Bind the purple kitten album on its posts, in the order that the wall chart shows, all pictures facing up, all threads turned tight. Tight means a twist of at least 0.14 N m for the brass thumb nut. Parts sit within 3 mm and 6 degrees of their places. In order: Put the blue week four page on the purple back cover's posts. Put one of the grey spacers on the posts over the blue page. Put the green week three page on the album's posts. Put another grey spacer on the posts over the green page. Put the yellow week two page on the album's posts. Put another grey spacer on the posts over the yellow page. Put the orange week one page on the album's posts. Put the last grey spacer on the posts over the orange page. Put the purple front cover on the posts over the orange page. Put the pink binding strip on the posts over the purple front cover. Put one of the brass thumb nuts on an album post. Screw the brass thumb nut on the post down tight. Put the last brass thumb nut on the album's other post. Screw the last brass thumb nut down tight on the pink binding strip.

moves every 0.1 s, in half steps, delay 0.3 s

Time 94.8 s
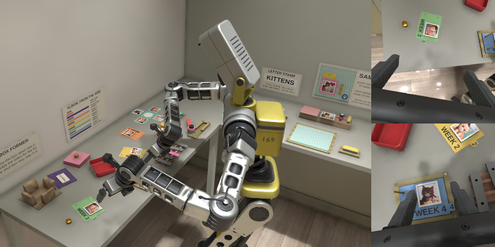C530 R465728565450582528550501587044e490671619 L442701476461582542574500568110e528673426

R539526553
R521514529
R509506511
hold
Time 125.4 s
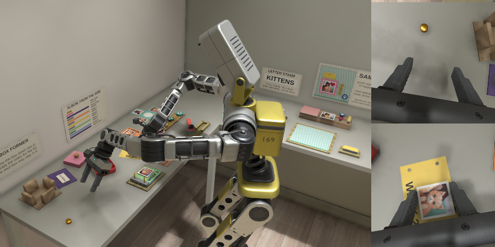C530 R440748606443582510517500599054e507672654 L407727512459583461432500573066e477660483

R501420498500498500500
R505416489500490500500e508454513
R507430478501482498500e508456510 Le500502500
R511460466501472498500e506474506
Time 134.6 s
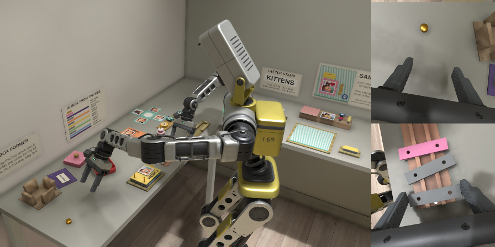C530 R497746618474587458414500552088e562665681 L407727512459583461432500573066e477661483

R493422488
R480426462
R465446438
R453470420
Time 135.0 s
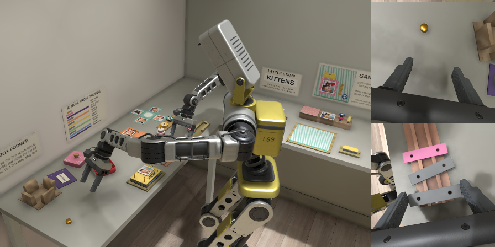C530 R497739618474587458415500552088e565665681 L407727512459583461432500573066e477661483

R450490410
R450500406
R449500408
R449500408500498500500
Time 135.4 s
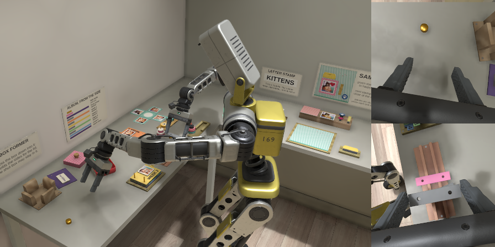C530 R490727606474587458414500552088e552662680 L407727512459583461432500573066e477661483

R447500406
R449500408
R448498409
R448500409
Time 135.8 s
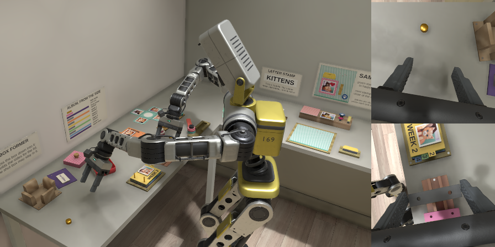C530 R479727586475587458414500551088e525660671 L407727512459582461432500573066e477661483

R449502408e432502415
R451516411499498502500e442510418
R455530421e455520421
R468530444
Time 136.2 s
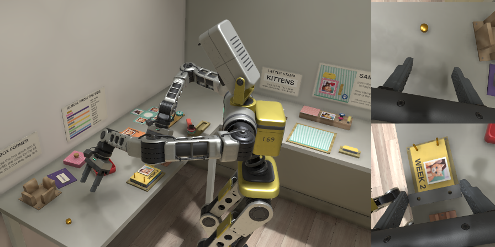C530 R467727565475587458414500551088e506661654 L407727512459583461432500573066e477661483

R480518469
R491508489
hold
hold
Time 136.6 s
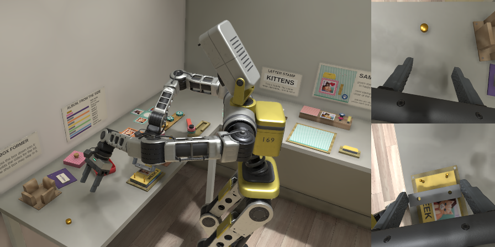C530 R458732548475587458413500550088e495664637 L407727512459583461432500573066e477661483

hold
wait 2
R501502503
hold
hold
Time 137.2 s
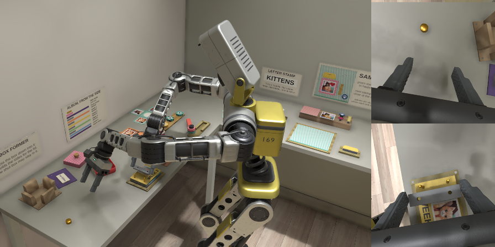C530 R457733547475587457414500550088e494665636 L407727512459583461432500573066e477661483

hold
R492502490
R486504481
R485504475
R487506479499502502500
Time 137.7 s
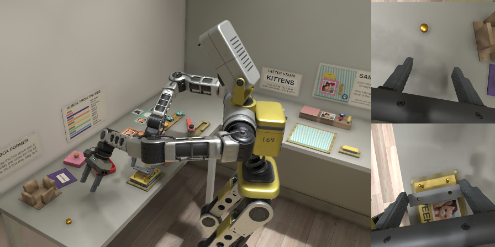C530 R457733547475587457414500550088e495665636 L407727512459583461432500573066e477661483

R493510488
R497512498
R498512499
R500512500
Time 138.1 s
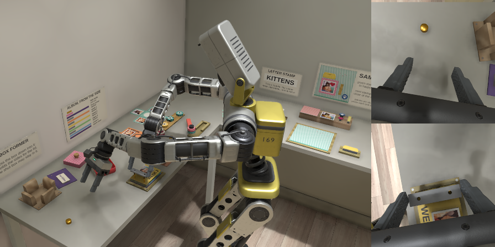C530 R454734543474587457414499551088e493667631 L407727512459583461432500573066e477661483

hold
hold
R500500500
hold
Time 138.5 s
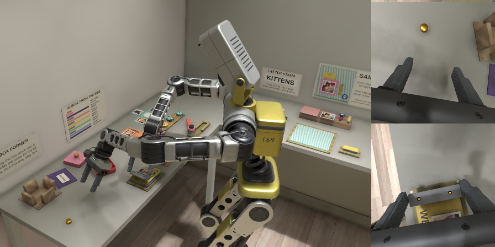C530 R454737542474587457414499551088e493668630 L407727512459583461432500573066e477661483

R500502500
R500510500
R500518500
R500522500
R500520500500500500511
R500512500
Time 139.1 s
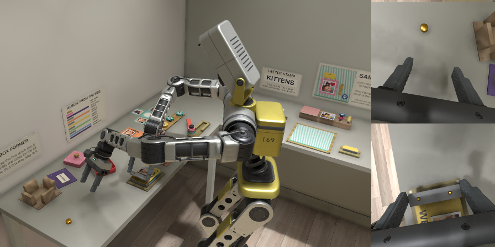C530 R453738542474587457414499551088e493669630 L407727512459583461432500573066e477661483

hold
R500502500
hold
hold
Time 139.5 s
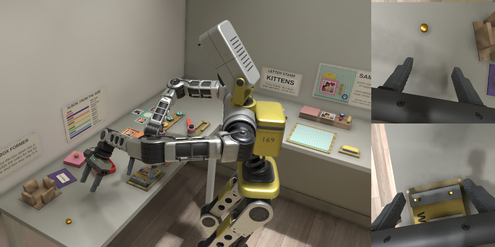C530 R454742542474587457414499551099e493671630 L407727512459583461432500573066e477661483

hold
R500486500
R499470502
R497446508
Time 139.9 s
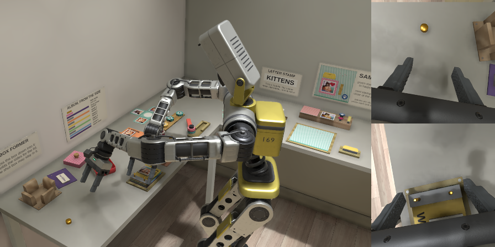C530 R454742542474587457414499551099e493672630 L407727512459583461432500573066e477661483

R495432518
R490446547e516464544
R483470575497498501475e526482561
R477488595e536494572
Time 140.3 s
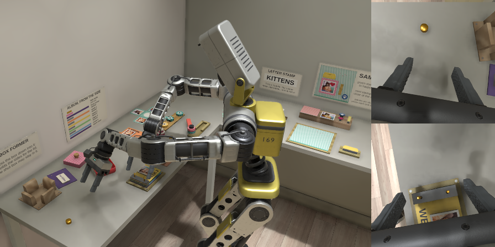C530 R453733544474586457414499551099e493668631 L407727512459583461432500573066e477661483

R475498601
R475500604497500501500
R475500604
R474502606497498501500
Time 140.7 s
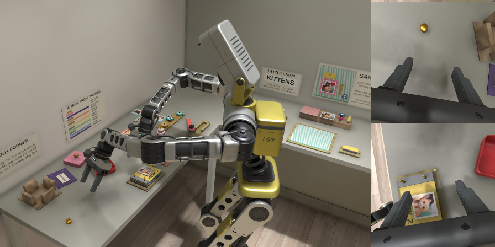C530 R449727561474586456414500550074e498663643 L407727512459583461432500573066e477661483

R474500603
R475500604499498502500
R475500604
R474502606499500502500
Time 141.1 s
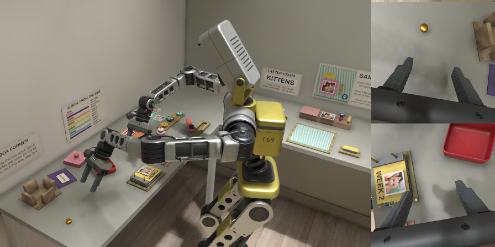C530 R444727584474585454413500550074e508666657 L407727512459583461432500573066e477661483

R474500603497500501500
R474500603e520504513
R475500604499498502500e512504508
R474500606499498502500e502504501
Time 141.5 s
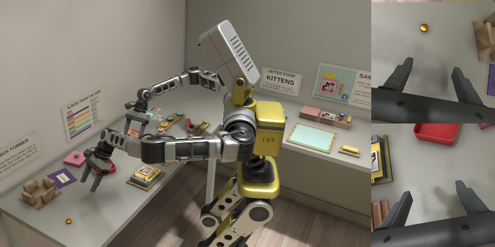C530 R438727607473584452413500549074e516668664 L407727512459583461432500573066e477661483

R474504603
R474516599499500502500
R477532591499500502500
R484536566499500502500
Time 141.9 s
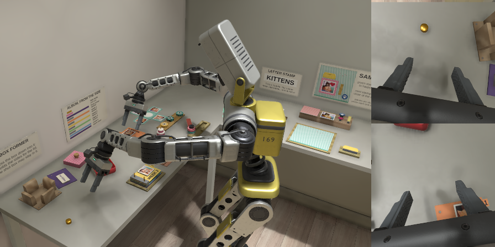C530 R433727630473583451413501549074e518670666 L407727512459583461432500573066e477661483

R491528538
R496516517
hold
hold
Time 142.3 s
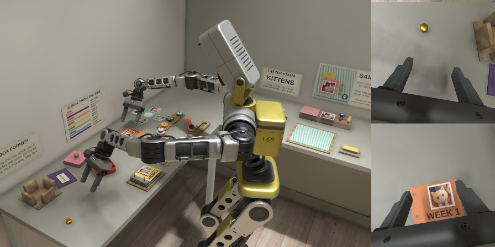C530 R429733647473582449412501548074e514674661 L407727512459583461432500573066e477661483

hold
R497504501500500500493
R496512502
R496528502
R499542502
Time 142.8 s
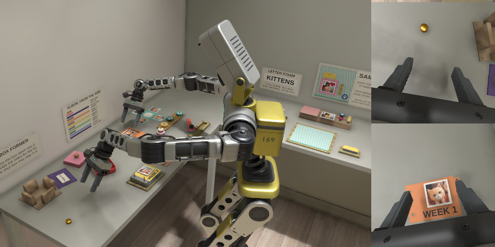C530 R429735648472582450412500548074e513675660 L407727512459583461432500573066e477661483

R500548500
R500546500502502501500
R500532500
R500516500
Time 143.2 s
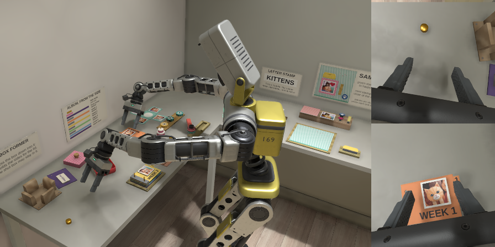C530 R428740648473582449412500548067e511678657 L407727512459583461432500573066e477661483

R500508500
hold
hold
hold
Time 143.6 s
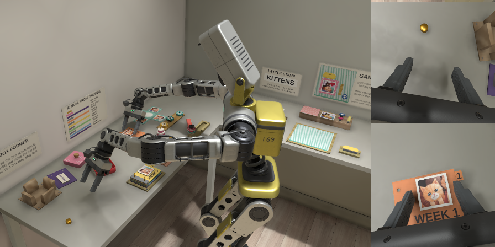C530 R428748648472582450413500549067e509682655 L407727512459583461432500573066e477661483

R498498499500500500485
hold
R500500500
hold
hold
